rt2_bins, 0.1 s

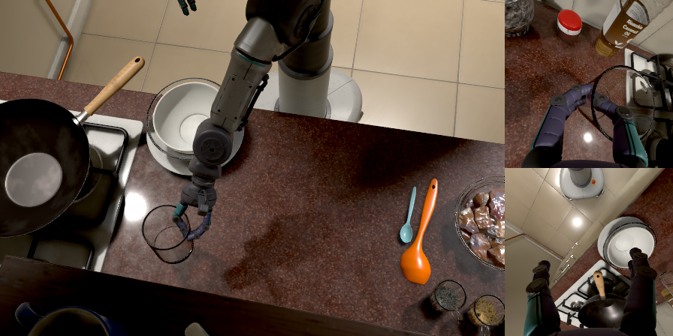R 323 41 263, 0 0 -100, 0 100 0, 83, tips 0 -50 96, 8 49 97, -8 49 97. L 529 385 136, 63 38 -68, 71 -64 30, 0, tips 0 4 95, 8 -1 96, -8 -5 96. Camera 531 677 1034, -16 -34 -93, -83 56 -6

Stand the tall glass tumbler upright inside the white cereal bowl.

0 128 128 128 128 128 128 0 128 128 128 128 128 128 128 128 128 128 128 129 128 128 128 255 128 128 128 128 128 128 128 128 128
